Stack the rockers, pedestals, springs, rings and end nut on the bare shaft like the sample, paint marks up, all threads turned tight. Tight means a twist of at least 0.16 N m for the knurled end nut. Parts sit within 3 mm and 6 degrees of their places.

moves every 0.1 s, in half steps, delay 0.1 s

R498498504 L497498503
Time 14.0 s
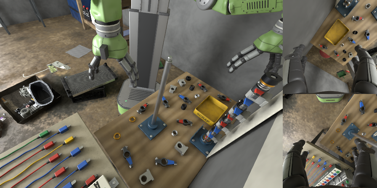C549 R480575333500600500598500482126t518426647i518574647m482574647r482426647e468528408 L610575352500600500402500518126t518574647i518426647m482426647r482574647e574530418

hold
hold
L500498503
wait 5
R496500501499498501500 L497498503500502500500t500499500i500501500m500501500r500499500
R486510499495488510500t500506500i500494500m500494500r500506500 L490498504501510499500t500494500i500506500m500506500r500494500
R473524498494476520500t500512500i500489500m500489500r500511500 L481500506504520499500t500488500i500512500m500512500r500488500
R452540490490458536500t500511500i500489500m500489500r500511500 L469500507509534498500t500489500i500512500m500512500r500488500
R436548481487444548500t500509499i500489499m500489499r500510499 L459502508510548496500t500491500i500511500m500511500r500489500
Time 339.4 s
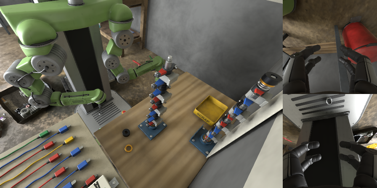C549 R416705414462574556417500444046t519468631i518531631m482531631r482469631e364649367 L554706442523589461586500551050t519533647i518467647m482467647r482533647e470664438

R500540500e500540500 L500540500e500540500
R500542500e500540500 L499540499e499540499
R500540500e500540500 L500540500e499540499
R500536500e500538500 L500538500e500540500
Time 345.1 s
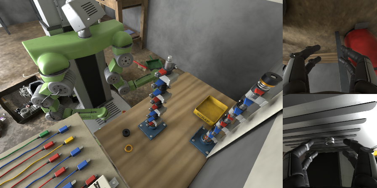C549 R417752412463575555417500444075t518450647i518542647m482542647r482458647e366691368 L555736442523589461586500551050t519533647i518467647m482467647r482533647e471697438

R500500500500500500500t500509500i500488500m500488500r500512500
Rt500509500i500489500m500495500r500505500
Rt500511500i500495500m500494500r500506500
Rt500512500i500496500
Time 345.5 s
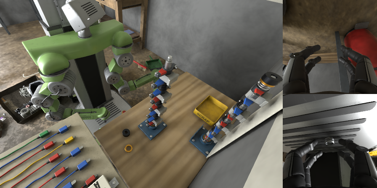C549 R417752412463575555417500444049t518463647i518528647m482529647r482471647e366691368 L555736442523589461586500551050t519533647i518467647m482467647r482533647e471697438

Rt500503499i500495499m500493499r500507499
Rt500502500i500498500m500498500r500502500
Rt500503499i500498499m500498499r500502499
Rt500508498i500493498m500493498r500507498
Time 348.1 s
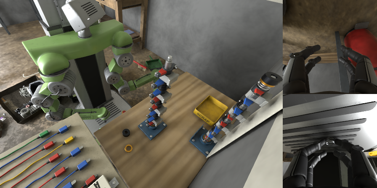C549 R417752412463575555417500444023t518481647i518519647m482517646r482483646e366691368 L555736442523589461586500551050t519533647i518467647m482467647r482533647e471697438

Rt500511495i500482493m500486494r500514494
Rt500507497i500489496m500495498r500505498
Rt500504499i500494498m500505502r500495502
hold
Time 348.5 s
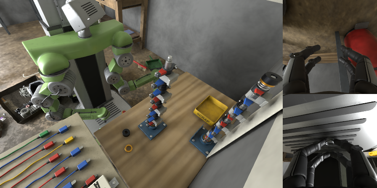C549 R417752412463575555417500444020t518482646i518517646m482507642r482493642e366691368 L555736442523589461586500551050t519533647i518467647m482467647r482533647e471697438

hold
Rt500505498
hold
hold
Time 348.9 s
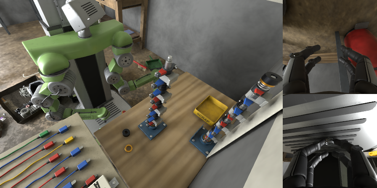C549 R417752412463575555417500444021t518481647i518517646m482513644r482487644e366691368 L555736442523589461586500551050t519533647i518467647m482467647r482533647e471697438

R500486500e497504500
R500470500e496506498 Le500502500
R500452500e494496500
R500442500t500506498i500492497m500498499r500502499e497488500
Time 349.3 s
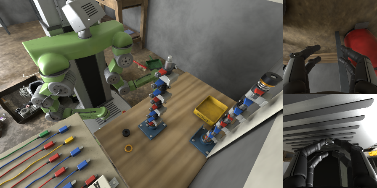C549 R417748412463575555417500444021t518481646i518518646m482513644r482487644e364691368 L555737442523589461586500551050t519533647i518467647m482467647r482533647e471697438

R500448500t500507498i500490497m500496499r500504499
R500464500t500508497i500489496m500495498r500505498
R499482501t500507498i500491497m500498500r500502500
R499494501t500504498i500494498m500503501r500497501
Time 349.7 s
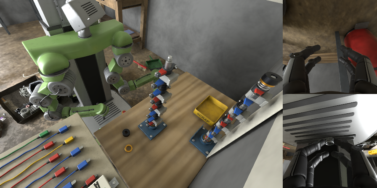C549 R417739412463575555417500444020t518481646i518517646m482509643r482491643e364689368 L555736442523589461586500551050t519533647i518467647m482467647r482533647e471696438

hold
hold
R500498500t500505499 L500498500
R500494500 L500494500
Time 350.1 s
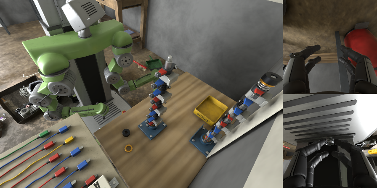C549 R417739412463575555417500444021t518481646i518517646m482512644r482488644e364689368 L555736442523589461586500551050t519533647i518467647m482467647r482533647e471696438

R500488500e503486500 L500486500e500490500
R500480500e503478500 L500480500e499480499
R500472500e503470500 L500472500e499472499
R500468500e500468500 L499468499e499468499
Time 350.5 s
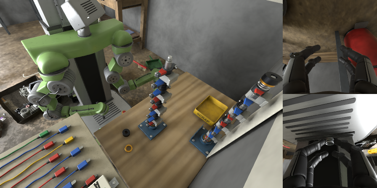C549 R417735412462575555417500444021t518481646i518517646m482513644r482488644e364685368 L555733442523589461586500551050t519533647i518467647m482467647r482533647e471693438

R500462500e500462500 L500460500e500464500
R500456500e500460500 L500456500e500460500
R500448500e501456501 L500448500e501456501
R500450500e503454500 L500452500e500456500
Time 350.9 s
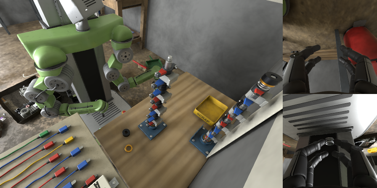C549 R417728412463575555417500444021t518481646i518517646m482513644r482487644e364679368 L555726442523589461586500551050t519533647i518467647m482467647r482533647e471687438

R500452500e503454500 L500452500e500454500
R500454500e500454500 L500454500e500454500
R500456500e500454500 L500454500e499454499
R500454500e500454500 L500454500e500454500
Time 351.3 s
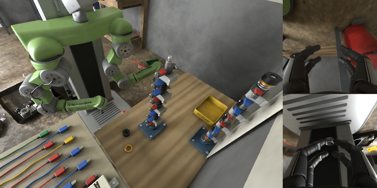C549 R417718412463575555417500444021t518481646i518517646m482513644r482487644e364669368 L555716442523589461586500551050t519533647i518467647m482467647r482533647e471677439

R500454500e500454500 L500454500e499454499
R500454500e500454500 L500454500e499454499
R499456499e500454500 L500454500e499454499
R500454500e500454500 L500454500e500454500
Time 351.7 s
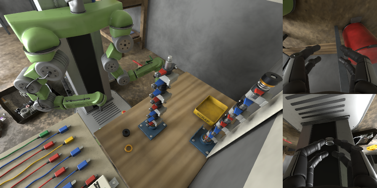C549 R417708412463575555417500444021t518481646i518517646m482513644r482487644e364660368 L555706442523589461586500551050t519533647i518467647m482467647r482533647e471668439

R500452500e501454499 L500454500e500454500
R500454500e501454499 L500456500e499456499
R500454500e500454500 L500454500e499454499
R500454500e500454500 L500452500e500454500
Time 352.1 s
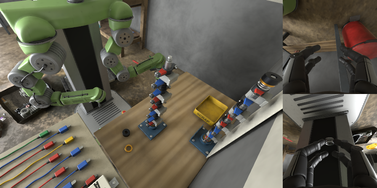C549 R417698412463575555417500444021t518481646i518517646m482513644r482487644e364648368 L555695442523589461586500551050t519533647i518467647m482467647r482533647e471656439

R500454500e500454500 L499452501e499454499
R499454499e500454500 L500452500e499454499
R500456500e500456500 L500456500e499454499
R500454500e501454499 L499454499e500456500
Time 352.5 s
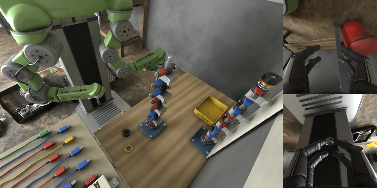C549 R417689412463575555417500444021t518481646i518517646m482513644r482487644e364640368 L555687442523589461586500551050t519533647i518467647m482467647r482533647e471648439

R500454500e501454499 L500456500e499456499
R500454500e500454500 L500454500e500454500
R500456500e500456500 L500456500e499454499
R500456500e500456500 L500454500e500456500
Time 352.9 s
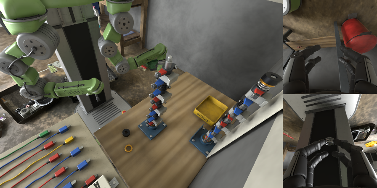C549 R417680412463575555417500444021t518481646i518517646m482513644r482487644e364631368 L555677442523589461586500551050t519533647i518467647m482467647r482533647e471639439

R500456500e500456500 L500456500e500458500
R497456500e500456500 L500456500e500456500
R497456500e500456500 L500456500e499456499
R500454500e501456499 L500454500e499456499
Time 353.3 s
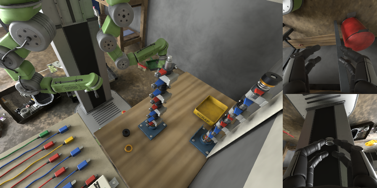C549 R417669412463575555417500444021t518481646i518517646m482513644r482487644e364619368 L555667442523589461586500551050t519533647i518467647m482467647r482533647e471627439

R500456500e503456500 L500454500e499456499
R500458500e503456500 L500456500e499456499
R500456500e501456499 L500456500e499456499
R500454500e500456500 L500454500e500456500
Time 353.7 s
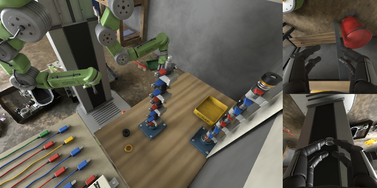C549 R417660412463575555417500444021t518481646i518517646m482513644r482487644e364610368 L555658442523589461586500551050t519533647i518467647m482467647r482533647e471618439

R500454500e500456500 L499456501e499456499
R500458500e500456500 L497458500e499458499
R500458500e501458499 L499458499e499458499
R500458500e500458500 L500458500e500458500
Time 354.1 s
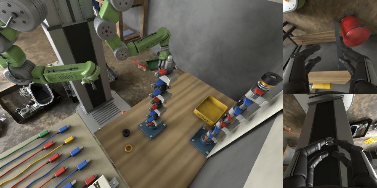C549 R417652412463575555417500444021t518481646i518517646m482513644r482487644e364603368 L554650442523589461586500551050t519533647i518467647m482467647r482533647e471611439

R500456500e500458500 L500458500e500458500
R499460499e500458500 L500460500e500458500
R500466500e500462500 L500464500e499460499
R500472500e501466499 L500470500e497464500
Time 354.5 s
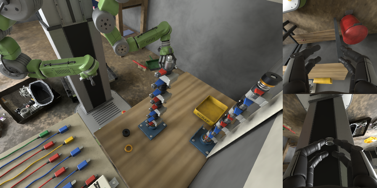C549 R417643412463575555417500444021t518481646i518517646m482513644r482487644e364595368 L555641442523589461586500551050t519533647i518467647m482467647r482533647e471603439

R500478500e501474499 L500478500e499474499
R500486500e500484500 L500486500e499486499
hold
hold
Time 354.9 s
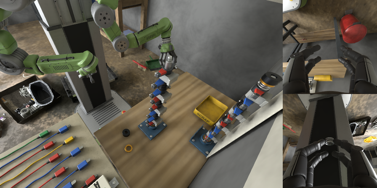C549 R417639412463575555417500444021t518481646i518517646m482513644r482487644e364589368 L555637442523589461586500551050t519533647i518467647m482467647r482533647e471597438

hold
hold
R499496499e500498500 L499496499e500498500
R499490499e500492500 L499490499e500490500
R499480501e501480499 L500480500e500480500
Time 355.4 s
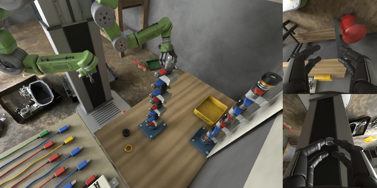C549 R417638412463575555417500444021t518481646i518517646m482513644r482487644e364589368 L554636442523589461586500551050t519533647i518467647m482467647r482533647e471597438

R499470501e501470499 L500468500e500470500
R500458500e500464500 L500458500e500464500
R500452500e501460501 L500452500e501460501
R500452500e503458500 L500452500e501460501
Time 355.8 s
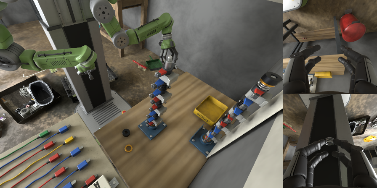C549 R417631412463575555417500444021t518481646i518517646m482513644r482487644e364583368 L554629442523589461586500551050t519533647i518467647m482467647r482533647e471591438

R500456500e503458500 L500456500e500460500
R500460500e503460500 L500460500e500460500
R500462500e500460500 L500462500e500460500
R500462500e500460500 L500462500e499460499
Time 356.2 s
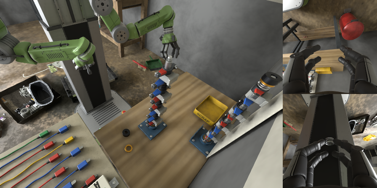C549 R417622412463575555417500444021t518481646i518517646m482513644r482487644e364575368 L555620442523589461586500551050t519533647i518467647m482467647r482533647e471583439

R500460500e500460500 L499460501e499460499
R500458500e500460500 L499458501e499460499
R499460499e500460500 L500460500e500460500
R499458499e500460500 L500458500e500460500
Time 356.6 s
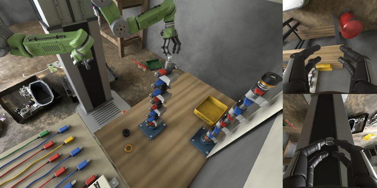C549 R417613412463575555417500444021t518481646i518517646m482513644r482487644e364564368 L555611442523589461586500551050t519533647i518467647m482467647r482533647e471572439

R500460500e500460500 L500460500e500460500
R500462500e501460499 L500460500e499460499
R500460500e501460499 L499460499e499460499
R500458500e500460500 L499458499e499460499
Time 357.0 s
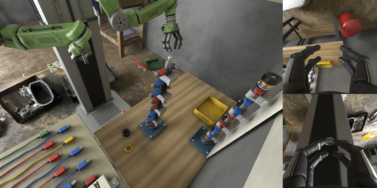C549 R417606412463575555417500444021t518481646i518517646m482513644r482487644e364558368 L555603442523589461586500551050t519533647i518467647m482467647r482533647e471566439

R500460500e500460500 L500460500e500460500
R497462500e500460500 L500462500e500460500
R499462501e500462500 L500462500e500462500
R500460500e501462499 L500460500e500462500
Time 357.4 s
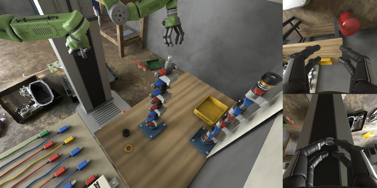C549 R417598412463575555417500444021t518481646i518517646m482513644r482487644e364550368 L555595442523589461586500551050t519533647i518467647m482467647r482533647e471558439

R500460500e501462501 L500460500e500462500
R500466500e501462501 L500464500e499462499
R500474500e500466500 L500474500e496466498
R500484500e500476500 L499484501e497476500
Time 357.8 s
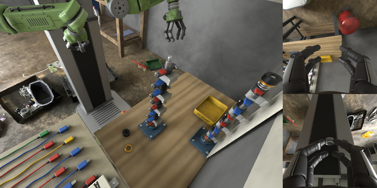C549 R417590412463575555417500444021t518481646i518517646m482513644r482487644e364542368 L555588442523589461586500551050t519533647i518467647m482467647r482533647e471550439

hold
R499498499
hold
Ri500495499
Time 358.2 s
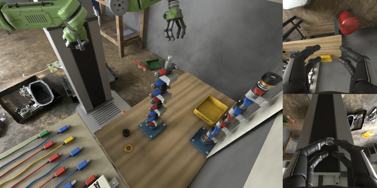C549 R417589412463575555417500444021t518481646i518517646m482513644r482487644e364539368 L555587442523589461586500551050t519533647i518467647m482467647r482533647e471547438

hold
R506498503500504500500
R517498506500512500500t500506498i500492498m500499500r500501500
R535492506501522501500
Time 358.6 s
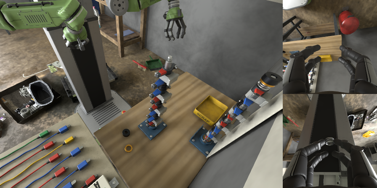C549 R418589413464575556416500446021t518481646i518518647m482513644r482487644e364539368 L555587442523589461586500551050t519533647i518467647m482467647r482533647e471547438

R557484502501534501500
R577474497500544500500
R592460488499550499500t500507498i500491497m500499500r500501500
R600448476500552500500i500490496m500497499r500503499
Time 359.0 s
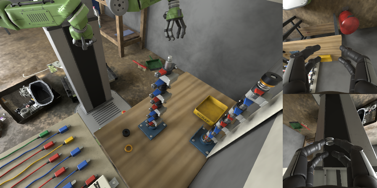C549 R431585413479574564405499469020t518481646i518518647m482512644r482488644e367540372 L555587442523589461586500551050t519533647i518467647m482467647r482533647e471547438

R599438468500552500500t500509497i500488495m500495498r500504498
R596434463500550500500t500510497i500486495m500494498r500505498
R594430457499548499500t500511496i500485495m500495498r500506498
R591428451499546499500t500512495i500484494m500495498r500506498 L499498499
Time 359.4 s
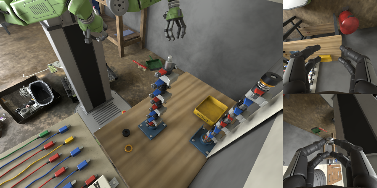C549 R455570405506574567400499509019t518482646i518517646m482507642r482493642e378540377 L555587442523589461586500551050t519533647i518467647m482467647r482533647e471547438

R588428445500544497500i500483494
R587428441501542499500
R585428438500542500500t500511496
R583428434499542499500
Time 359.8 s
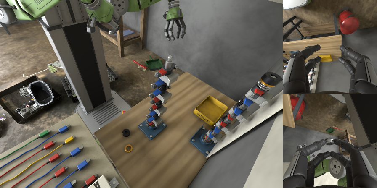C549 R474555393526574562408499539019t518483646i518518647m482507642r482494642e391538376 L555586442523589461586500551050t519533647i518467647m482467647r482533647e471547438

R579430429499542499500
R578432425500544500500
R577436421500544500500
R575440417499542499500
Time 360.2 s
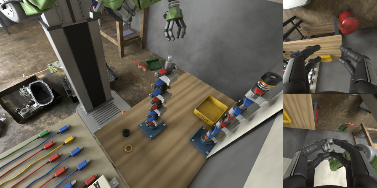C549 R490543380541574553422499562019t518482646i518517647m482507642r482494642e401535373 L555586442523589461586500551050t519533647i518467647m482467647r482533647e470547438

R573446411499542499500e566490466 Le500498500
R570454405499544499500
R569464401499546499500
R566474398499546499500
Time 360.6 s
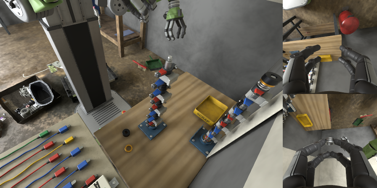C549 R506532360555574538444499583019t518482646i518517647m482507642r482494642e415532366 L555586442523589461586500551050t519533647i518467647m482467647r482533647e470546438

R562488393499546499500
R555500395497546497500
R546508403497544497500
R532514416497540500500
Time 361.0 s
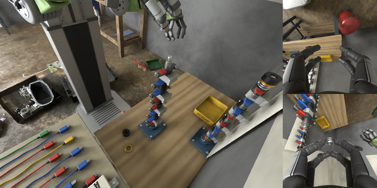C549 R520531336565574517476499597019t518482646i518517647m482507642r482494642e427530357 L555587442523589461586500551050t519533647i518467647m482467647r482533647e470546438

R515520431497540500500
R503524448499538499500
R497522465499530499500
R494514479497518500500
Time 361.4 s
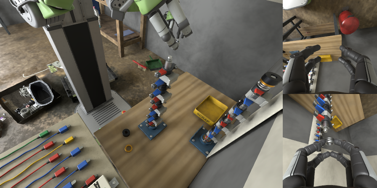C549 R523535323567574500501499600019t518482646i518517647m482507642r482494642e427532357 L555587442523589461586500551050t519533647i518467647m482467647r482533647e470546438

R496506490497508500500t500509497i500485495m500498500r500501500
Rt500506498i500491497m500503501r500496501
Rt500505499i500492498m500505502r500495502
Rt500505498
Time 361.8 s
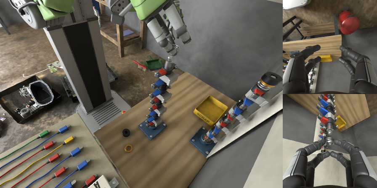C549 R523536322567574497504500600020t518482647i518518647m482509643r482491643e427533357 L555587442523589461586500551050t519533647i518467647m482467647r482533647e470546438

Ri500492497
Rm500501500
R496498504
hold
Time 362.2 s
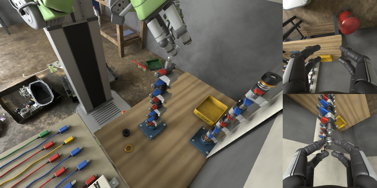C549 R523536322567575497504500600020t518481646i518517647m482511644r482489644e427533357 L555587442523589461586500551050t519533647i518467647m482467647r482533647e470546438

hold
R497498500
hold
R497498500500500497500
R493498501499500490500
R490500501499500482500
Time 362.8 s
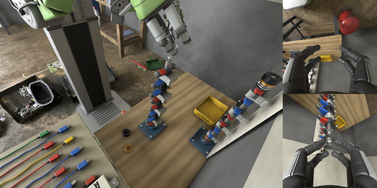C549 R522536322567574497504500600020t518481646i518517647m482511644r482489644e427533357 L555587442523589461586500551050t519533647i518467647m482467647r482533647e470546438

R490510501499500484500
R493520501
R497526500500500497500
R499526499
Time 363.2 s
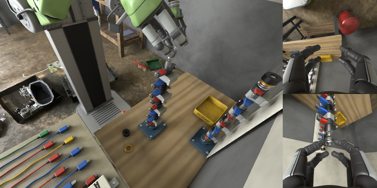C549 R521538322573568497504500600020t518481646i518517647m482511644r482489644e421538360 L555586442523589461586500551050t519533647i518467647m482467647r482533647e470546438

R497526500
R497528503
R497530503
R497530500
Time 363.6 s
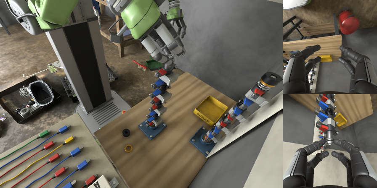C549 R521544322574568497504500600020t518481646i518518647m482511644r482489644e419540361 L555587442523589461586500551050t519533647i518467647m482467647r482533647e470546438

R497518500
R497506500
R499500501
hold
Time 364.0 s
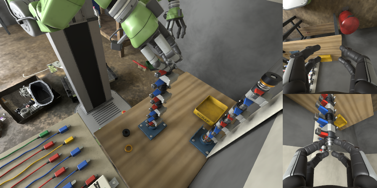C549 R521547322574567497504500600020t518481646i518517646m482511644r482489644e418541362 L555586442523589461586500551050t519533647i518467647m482467647r482533647e470546438

Rt500504499i500494498
Rt500502499i500498499
R497498500t500499500i500501500
Rt500499500i500501500m500502500r500498500
R499496501t500498500i500502500m500503500r500497500
R499482501t500498500i500502500m500503500r500497500
R499466501t500495500i500505500m500507501r500493501
R483462499499504501500t500493500i500508500m500512502r500488502
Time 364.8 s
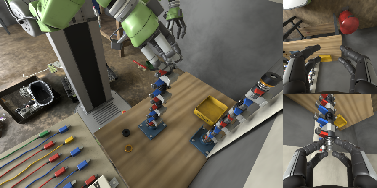C549 R521546322574568497504500600025t518479647i518520647m482514644r482487644e419541362 L555587442523589461586500551050t519533647i518467647m482467647r482533647e470546438

R462470497499506501500m500512502r500488502
R442496493500510503500r500491501
R432530492501516504500m500505501
R434568490501520504500r500497500
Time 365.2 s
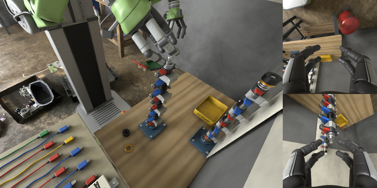C549 R513542321572569492510500599039t518472647i518528647m482526646r482474646e413541365 L555587442523589461586500551050t519533647i518467647m482467647r482533647e470546438

R440598491501522504500
R451620491500522506500
R462628491500520506500
R471632489501518504500 L500500500
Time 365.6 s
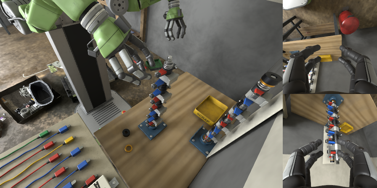C549 R502563318568571482525500597040t518472647i518528647m482528647r482472646e401547374 L555586442523589461586500551050t519533647i518467647m482467647r482533647e470546438

R475632488501520504500
R476632486501520504500
R476628486500520503500
R479614486499520501500
